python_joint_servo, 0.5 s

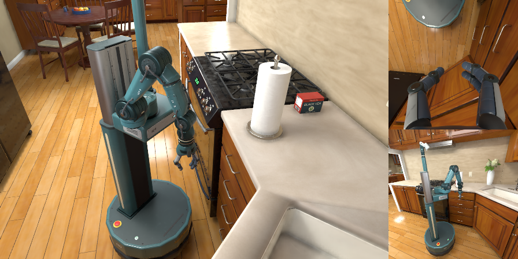R joints 61 -73 24 137 0 20 -42, 356 -75 850, 0 0 -100, 59 81 0, 30, tips 0 -23 122, 10 21 123, -10 21 123. Torso joints 661. Camera 852 -728 1612, -47 67 -57, 82 57 0
arm.servo_j([1.071, -1.280, 0.417, 2.385, -0.007, 0.341, -0.730])
arm.gripper.move(0.030)
arm.move_thumb(0.000, -0.023, 0.122)
arm.move_index(0.010, 0.021, 0.123)
arm.move_middle(-0.010, 0.021, 0.123)
torso.move(0.661)

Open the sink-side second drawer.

arm.servo_j([1.105, -1.319, 0.452, 2.363, -0.007, 0.329, -0.725])
arm.gripper.move(0.031)
arm.move_index(0.010, 0.022, 0.123)
arm.move_middle(-0.010, 0.022, 0.123)
torso.move(0.617)
